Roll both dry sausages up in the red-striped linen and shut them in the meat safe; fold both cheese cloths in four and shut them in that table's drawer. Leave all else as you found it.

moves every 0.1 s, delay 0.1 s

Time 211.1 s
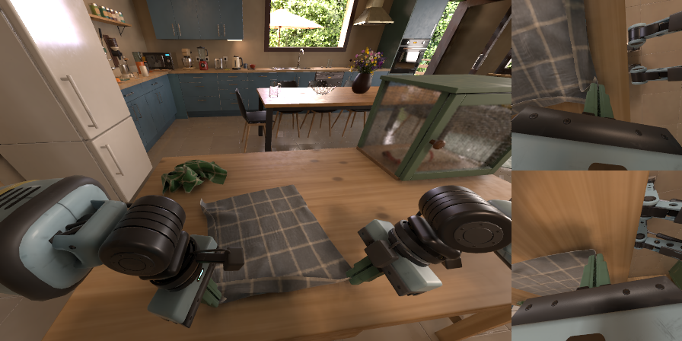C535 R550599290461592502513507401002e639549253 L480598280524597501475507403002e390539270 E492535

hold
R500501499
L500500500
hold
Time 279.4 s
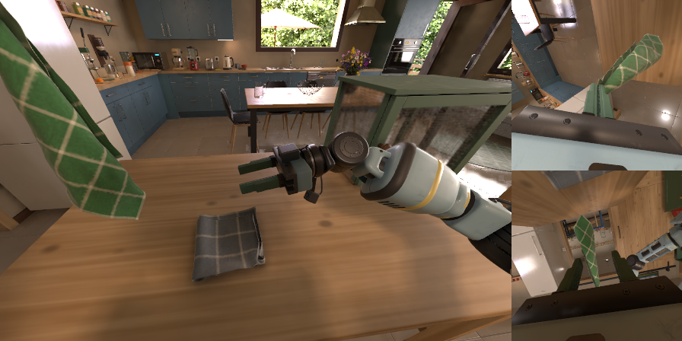C535 R491555319403521487513499401054e608563288 L414478324491574566466561428002e390501254 E492535

hold
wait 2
R495499502
R490497504500500500497
R483495506500501500500e487494509
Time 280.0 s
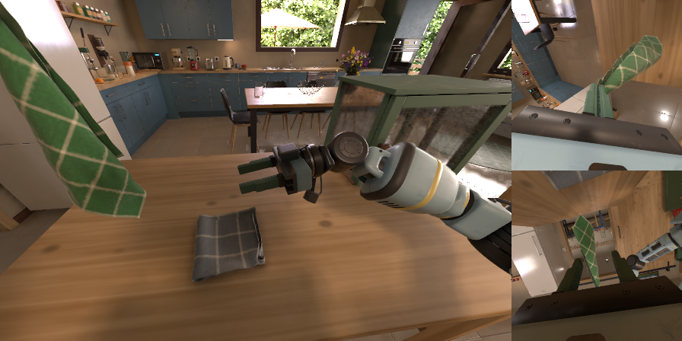C535 R490554319403521487513499401054e607563288 L414478324491574566467561428002e390501254 E492535

R476494509500501500495e482491512
R470492512501501500500
R465491513501502499496
R463490514
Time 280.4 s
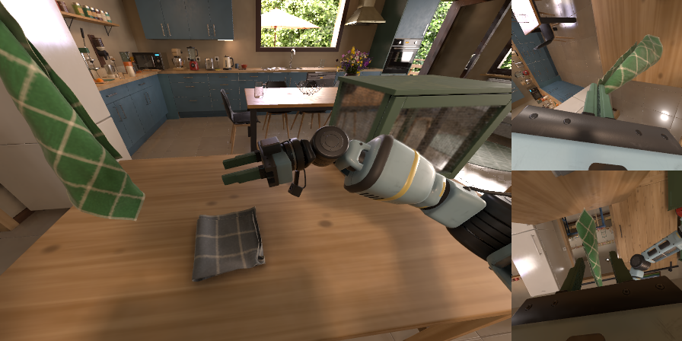C535 R480552323403521488512500401046e599560294 L414478324491574566467561428002e390501254 E492535

R464489514500502500495
R464490514500502500500e466487512
R463490515500502499496
R463490514500502499500 L500500500
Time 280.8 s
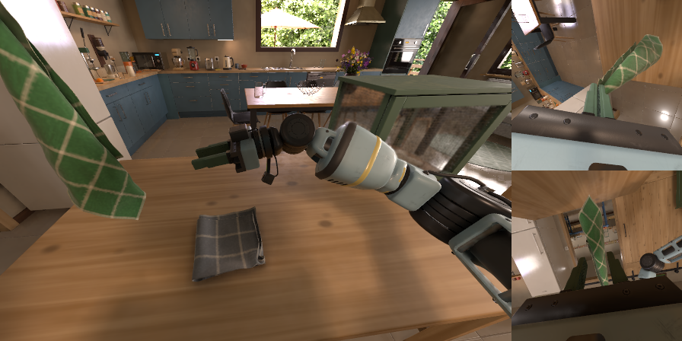C535 R464548329403521491510500400037e584556300 L414478324491574566467561428002e390501254 E492535

R464491513500502500497
R467492512500502500500
R471494509
R474496506
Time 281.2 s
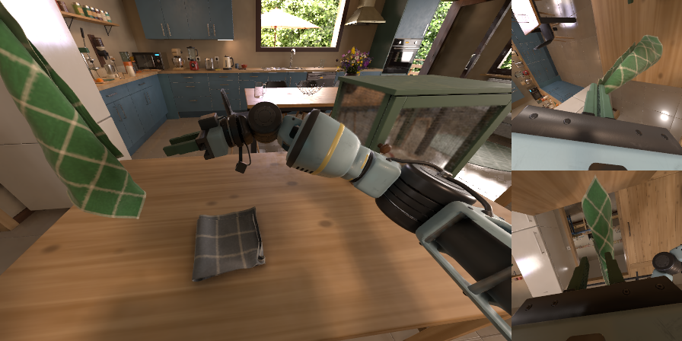C535 R449544335403522493508500400030e568551303 L414478324491574566467561428002e390501254 E492535

R478499504501501500500e478493500
R480501502
R482502500500501500500
R482503499
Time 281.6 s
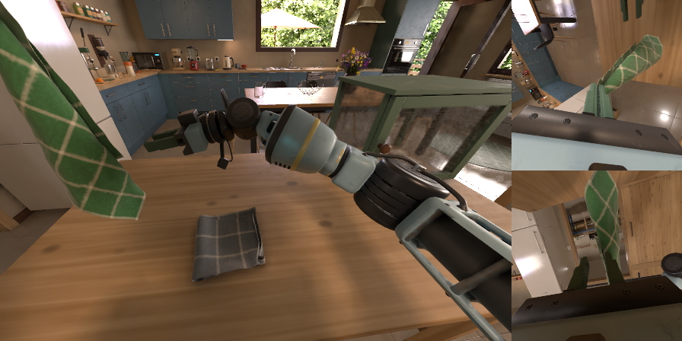C535 R439543337403523494507501400030e557549303 L414479324491574566467561428002e390501254 E492535

R483502500
R485502500
R487502499
R490502499
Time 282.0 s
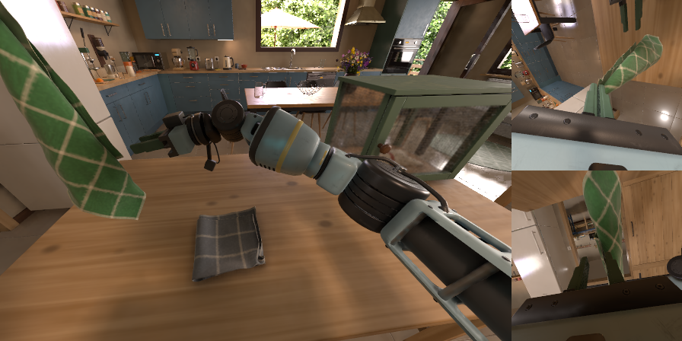C535 R432544337403523494507500400030e550549302 L414479324491574566467561428002e390501254 E492535

R494501500
R497500500
hold
hold
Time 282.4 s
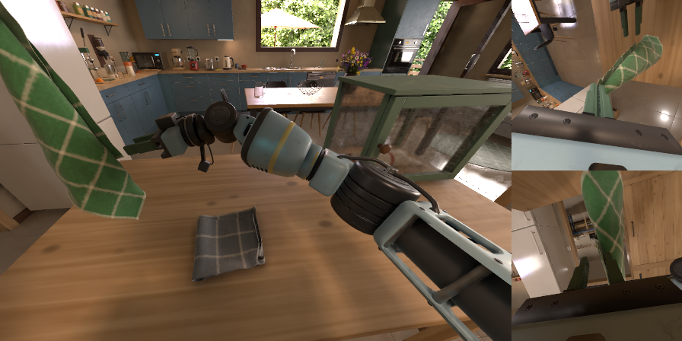C535 R428545336403522494506500400030e546549301 L414479324491574566467561428002e390501254 E492535

R499500500
R498501500
R495501500
R493501500
R491502499
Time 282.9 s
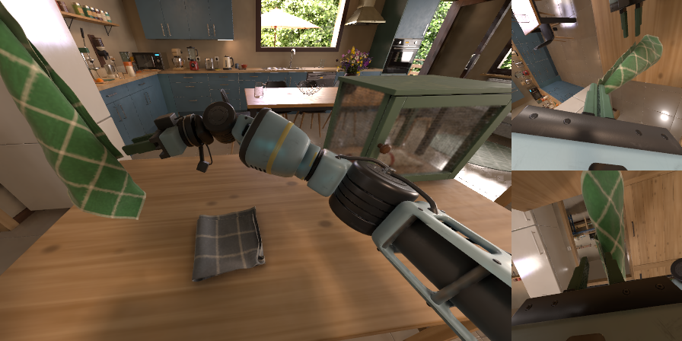C535 R427545336403522494506500400030e545549301 L414479324491574566467561428002e390501254 E492535

R490503499
R489502500
R489502500
R489502499
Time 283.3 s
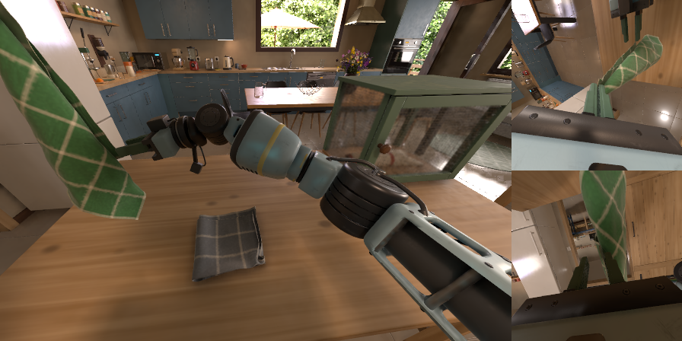C535 R423546336403523494506500400030e541550300 L414479324491574566467561428002e390501254 E492535

R490502499
R491502500
R492502500
R494501500
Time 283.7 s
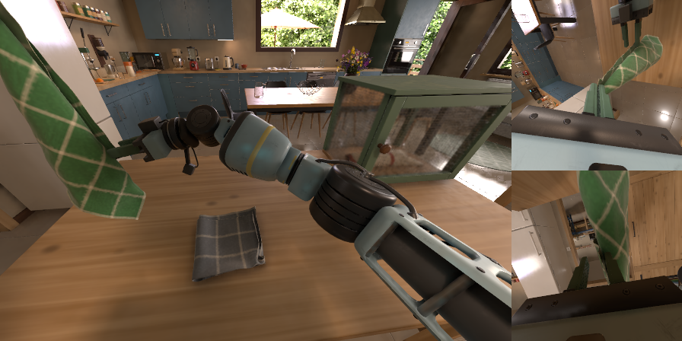C535 R419546336403522494507500400030e536550298 L414479324491574566467561428002e390501254 E492535

R496501500
Re499496500
hold
hold
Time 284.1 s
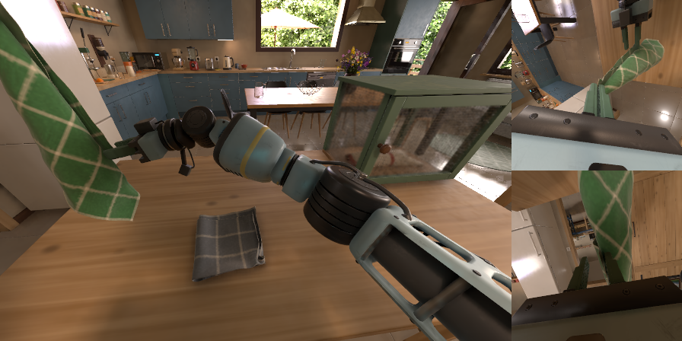C535 R417547336403523494507500400030e533549297 L414479324491574566467561428002e390501254 E492535

hold
hold
hold
hold
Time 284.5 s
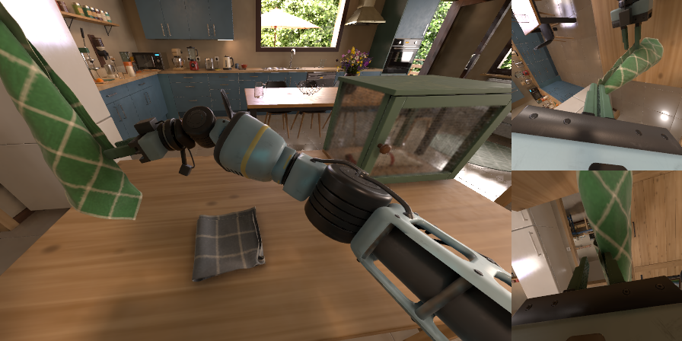C535 R417547336403523494506500400030e534549297 L414479324491574566467561428002e390501254 E492535

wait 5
R500500500500500500494
R500500499
hold
hold
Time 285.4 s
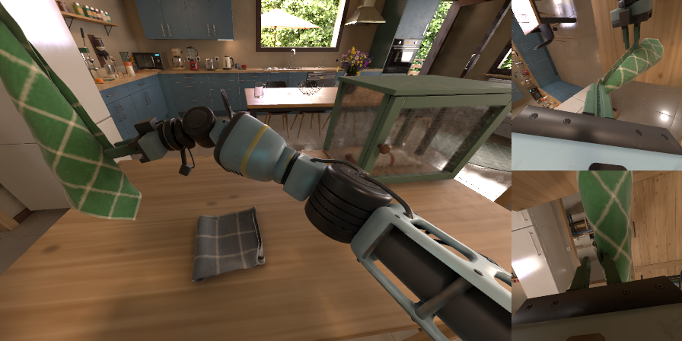C535 R417547336403522494506500400024e534549297 L414479324491574566467561428002e390501254 E492535

R500500500500500500494
hold
R500500499500500500494
hold
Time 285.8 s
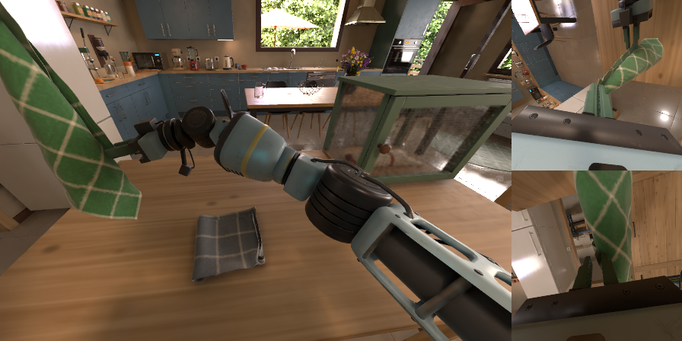C535 R417547336403523494506500400018e534549297 L414479324491574566467561428002e390501254 E492535

R500500499
R500500499500500500496
hold
hold
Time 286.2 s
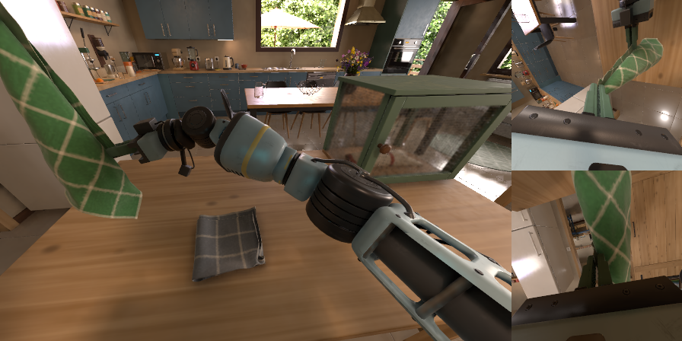C535 R417547335403523494506500400006e534549298 L414479324491574566467561428002e390501254 E492535

R500500499
R500500499500500500495
hold
hold
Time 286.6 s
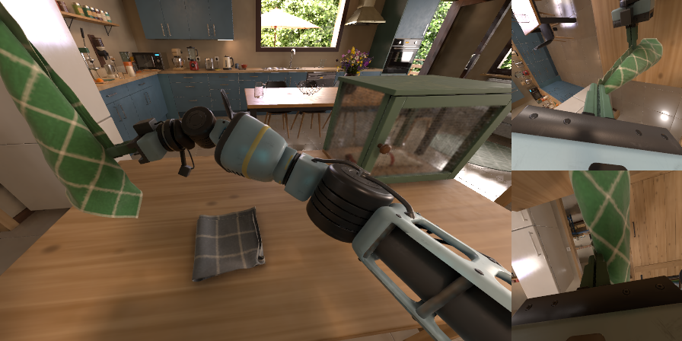C535 R417547335403523494506500400002e535549298 L414479324491574566467561428002e390501254 E492535

hold
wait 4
R501499500 L500500500500501501500
R504498500500500499500 L500500500500504503500
R507497500500500498500 L500500500499507506500
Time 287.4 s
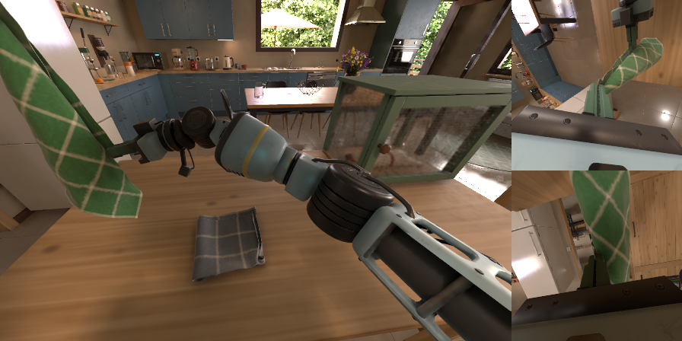C535 R417547335403523494506500400002e535549298 L414479324491574566465560428002e390501254 E492535

R509496501500499497500 L500500500499509508500
R512496502500499497500 L501500500498511510500
R514495502500499497500 L500500501498514512500
R514494501501499496500 L501500501498515513500
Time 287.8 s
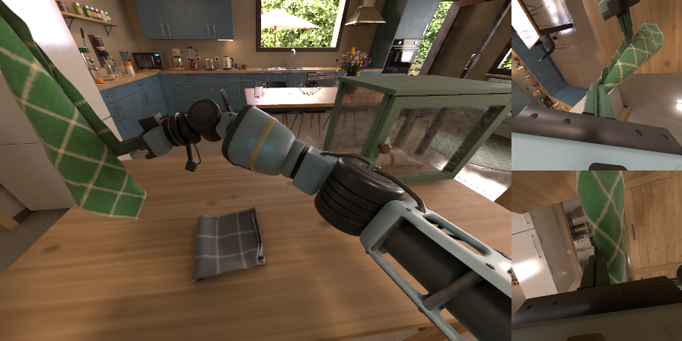C535 R422545335404527493507500400002e538547299 L414479324491574566447553433002e390501254 E492535

R514494501501499496500 L500500500498514513500
R514494500500499496500 L500500500498514513500
R515494502500500496500 L501500500498515513500
R514494501500499496500 L501500500498515512500
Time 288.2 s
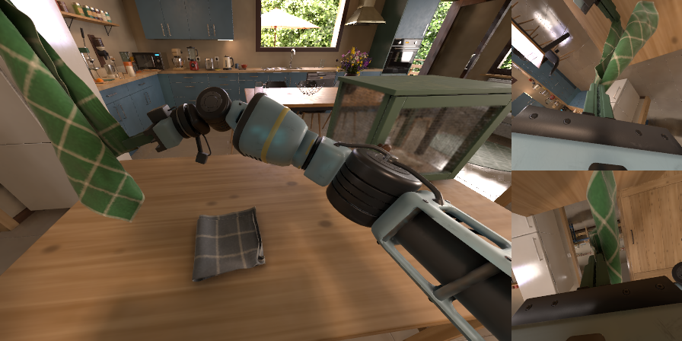C535 R428542336406532492508500400002e543543300 L414479324491574566425538446002e390501253 E492535

R514495501500499496500 L500500500498514512500
R514494501500499496500e511487501 L500500501498514513500
R515494502501499496500e511487501 L501500501499514513500e499498497
R517492501501499495500 L501501500499515512500
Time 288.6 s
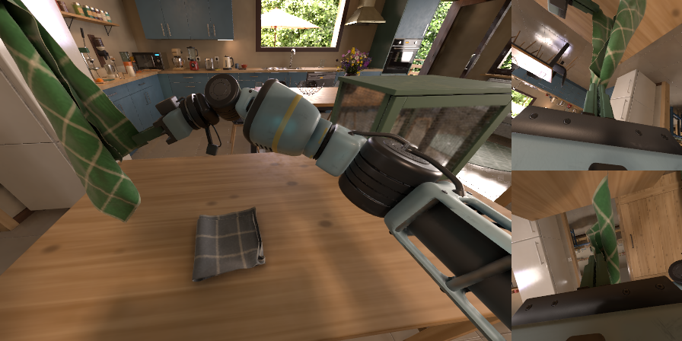C535 R434540337408538492509500400002e547539301 L414479325491574566409521464002e391500253 E492535

R518491501502500494500 L500501500499515512500
R519490501503500493500 L501502501499515512500
R521490500503499493500 L503502501499514512500
R523489500503499492500 L503502500499514512500
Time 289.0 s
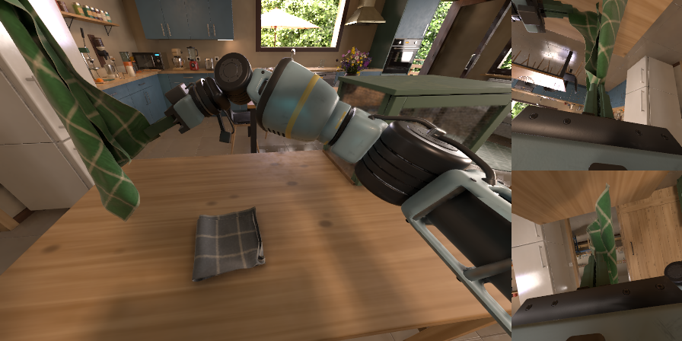C535 R442536337412546493510503400002e553533301 L415479325492574567401503485002e389501252 E492535

R524488501503500492500 L502502500499515513500
R523488500504500492500 L502503501499515512500
R523488500504500492500 L502503501499515512500
R523488501504500492500e512481495 L502502501499515512500
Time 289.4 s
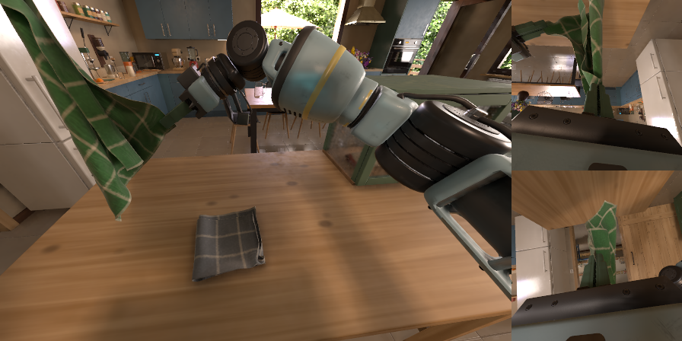C535 R452531337418557495510507401002e558527300 L416481325493573568401485507002e389502252 E492535

R524488501504500492500e511481495 L502502501499515512500
R524488500504499492500e509482495 L502503500499515512500
R523488500504499491500 L502503500500515512500
R523487501504500491500 L502504501499515511500
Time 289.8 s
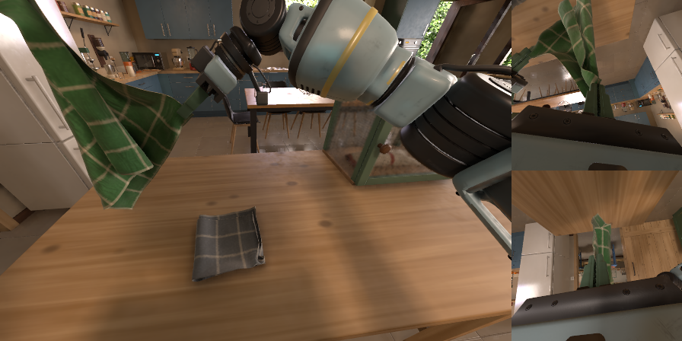C535 R463526337425566498512511401002e563519298 L417482325495573569410467528002e388502252 E492535

R523487500504501491500 L503505501498515511500
R524487500505501491500 L504507501498516510500e497502498
R523486500505501491500 L505509501497517508500
R522486499506502490500 L505511501495517506500
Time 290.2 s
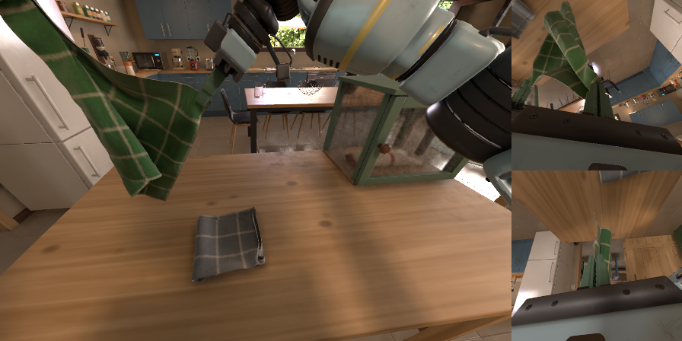C535 R473520337435576504512516402002e566512296 L418484326500574568425455549002e387503252 E492535

R521485499507503489500 L506514501494517505500
R522485499507503489500 L506515501494517505500
R523484499507503489500 L506515501494518505500
R522484499507503489500 L507515501494518505500
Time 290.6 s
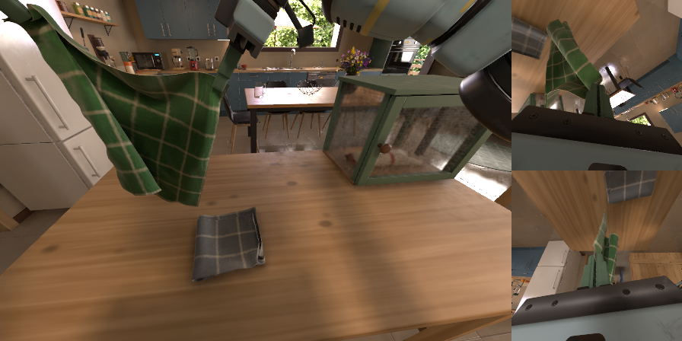C535 R482513337447584514512523403002e568504292 L421490326510579560444454569002e386506254 E492535

R522484499507503489500 L506516501494518505500
R522484499507503489500 L506515500494517505500
R522484500508503489500 L506515500493517505500
R520486500507503490500 L505513500494515505500
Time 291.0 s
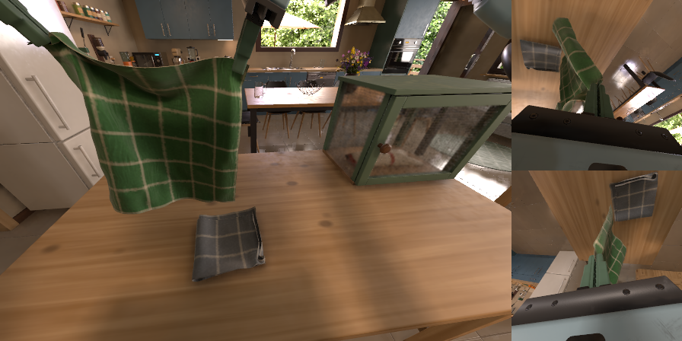C535 R492506336462589525512531406002e569497287 L423496326518585549468458585002e387508257 E492535

R517488499505503491500 L504511500495513504500
R512491499504502494500 L503508500497510503500
R507494500503501496500 L502505500498506502500e501499500
R504497500 L500502500499503501500
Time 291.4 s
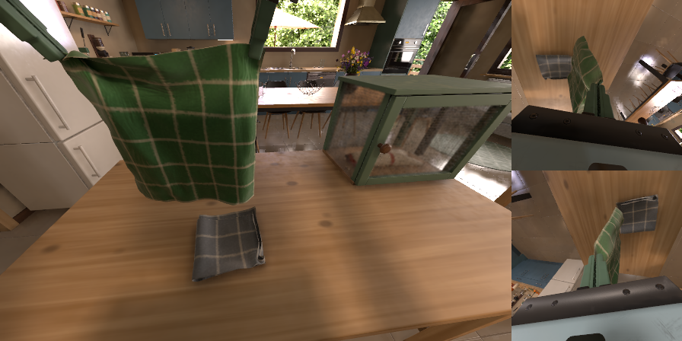C535 R499501336474591533512537408002e569493284 L425501326521589540487462592002e390510259 E492535

hold
L500501500
hold
hold
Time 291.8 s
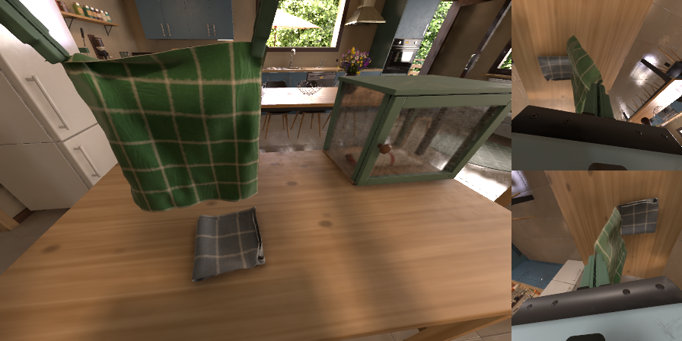C535 R499501336475591534512537408002e569492283 L425501326521590539488462592002e389509259 E492535

hold
hold
hold
hold
